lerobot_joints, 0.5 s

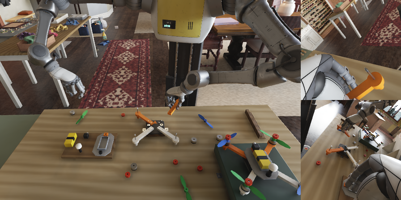R joints 62 84 -100 89 -34 53 66, 491 -401 1039, 1 -1 -100, -12 99 -1, 31, tips 15 27 134, 25 74 136, 7 74 135, -11 43 71. L joints 58 46 -116 132 16 -32 27, 285 42 929, 0 0 -100, 19 98 0, 14, tips 16 -34 134, 26 -65 135, 6 -65 135, -12 -47 60. Torso joints 917. Base. Camera 1029 221 1532, -74 -31 -59, -37 93 -3
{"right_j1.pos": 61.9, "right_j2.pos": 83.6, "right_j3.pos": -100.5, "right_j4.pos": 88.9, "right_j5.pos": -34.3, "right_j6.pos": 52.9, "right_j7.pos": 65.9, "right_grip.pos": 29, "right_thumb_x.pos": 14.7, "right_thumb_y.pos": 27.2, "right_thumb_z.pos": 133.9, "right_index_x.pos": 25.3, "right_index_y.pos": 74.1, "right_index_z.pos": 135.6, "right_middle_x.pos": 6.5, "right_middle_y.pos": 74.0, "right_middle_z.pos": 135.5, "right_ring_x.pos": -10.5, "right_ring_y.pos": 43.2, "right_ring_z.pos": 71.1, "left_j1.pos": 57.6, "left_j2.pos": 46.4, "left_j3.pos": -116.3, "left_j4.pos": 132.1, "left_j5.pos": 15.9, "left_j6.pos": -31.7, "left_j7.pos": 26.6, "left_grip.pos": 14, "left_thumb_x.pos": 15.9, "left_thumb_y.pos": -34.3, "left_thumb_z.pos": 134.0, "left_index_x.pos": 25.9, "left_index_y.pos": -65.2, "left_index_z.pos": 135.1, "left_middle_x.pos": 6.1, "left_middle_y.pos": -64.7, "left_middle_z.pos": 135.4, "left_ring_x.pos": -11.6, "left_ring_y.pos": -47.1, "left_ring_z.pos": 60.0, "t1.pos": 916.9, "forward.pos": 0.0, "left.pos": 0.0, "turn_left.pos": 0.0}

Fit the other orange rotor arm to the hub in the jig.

{"right_j1.pos": 62.0, "right_j2.pos": 83.8, "right_j3.pos": -100.5, "right_j4.pos": 89.3, "right_j5.pos": -34.4, "right_j6.pos": 52.6, "right_j7.pos": 66.1, "right_grip.pos": 30, "right_thumb_x.pos": 14.3, "right_thumb_y.pos": 26.7, "right_thumb_z.pos": 133.9, "right_index_x.pos": 25.3, "right_index_y.pos": 73.3, "right_index_z.pos": 135.6, "right_middle_x.pos": 6.5, "right_middle_y.pos": 73.9, "right_middle_z.pos": 135.5, "right_ring_x.pos": -10.6, "right_ring_y.pos": 43.2, "right_ring_z.pos": 71.2, "left_j1.pos": 66.4, "left_j2.pos": 33.5, "left_j3.pos": -123.6, "left_j4.pos": 117.6, "left_j5.pos": 27.6, "left_j6.pos": -17.6, "left_j7.pos": 16.5, "left_grip.pos": 0, "left_thumb_x.pos": 17.5, "left_thumb_y.pos": -54.7, "left_thumb_z.pos": 126.8, "left_index_x.pos": 23.9, "left_index_y.pos": -56.1, "left_index_z.pos": 131.7, "left_middle_x.pos": 5.9, "left_middle_y.pos": -53.7, "left_middle_z.pos": 130.5, "left_ring_x.pos": -11.1, "left_ring_y.pos": -46.5, "left_ring_z.pos": 60.3, "t1.pos": 917.0, "forward.pos": 0.0, "left.pos": 0.0, "turn_left.pos": 0.0}
